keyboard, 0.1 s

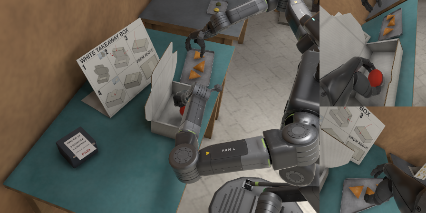R 165 895 1221, 0 100 0, -71 0 70, 60, tips 15 9 124, 24 84 126, 7 84 125, -10 40 66, -22 39 60. L 110 996 934, 0 100 0, 42 0 -91, 51, tips 15 -14 124, 24 -80 126, 7 -80 126, -10 -43 56, -22 -42 51. Base. Camera 1065, 0 72 69, 100 1 0

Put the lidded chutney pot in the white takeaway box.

L> f5 x15
